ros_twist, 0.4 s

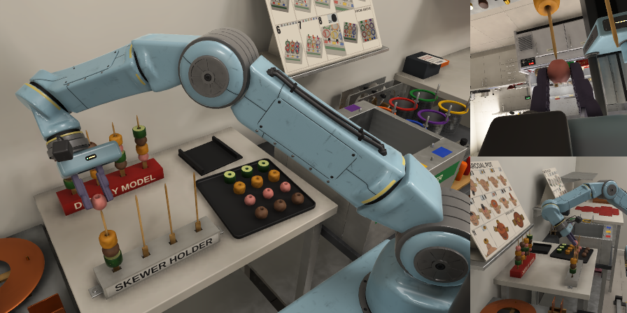R 462 396 222, -65 -1 -76, 1 -100 1, 25. Base. Camera -94 481 669, 67 -47 -57, -57 -82 0

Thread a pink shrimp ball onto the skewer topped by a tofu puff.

twist: {linear: {x: 0.001, y: 0.002, z: -0.106}, angular: {x: 0.00, y: 0.00, z: -0.02}}
gripper: {position: 0.021}
cmd_vel: {linear: {x: 0.000, y: 0.000}, angular: {z: 0.000}}
